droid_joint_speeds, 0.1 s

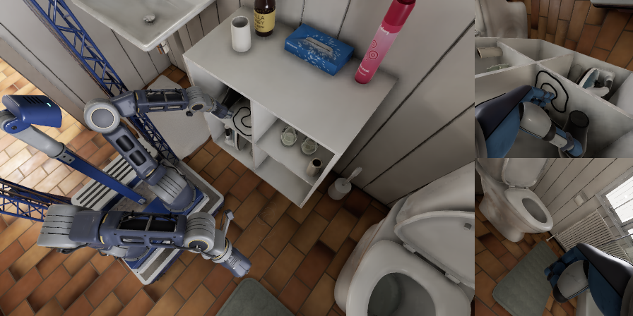R joints -22 7 16 94 -31 52 51, 627 118 712, 0 0 -100, 100 0 0, 0, tips 18 37 67, 14 40 105, 5 37 63, -9 34 56. L joints 5 -32 -78 128 -48 33 -67, 121 545 582, -49 55 -68, -85 -15 50, 81, tips 13 10 103, 18 -89 104, 3 -89 105, -11 -90 102. Torso joints 31. Camera 674 136 1484, -33 27 -90, 75 65 -8

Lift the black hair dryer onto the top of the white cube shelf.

[0.00, 0.00, 0.00, 0.00, 0.00, 0.00, 0.00, 1.00, 0.000, 0.000, 0.000, 0.000, 0.000, 0.000, 0.000, 0.000, 0.000, 0.000, 0.000, 0.000, -0.88, -0.12, -0.94, -0.40, -0.21, -0.11, -0.01, 0.00, 0.000, 0.000, 0.000, 0.000, 0.000, 0.000, 0.000, 0.000, 0.000, 0.000, 0.000, 0.000, 0.000]
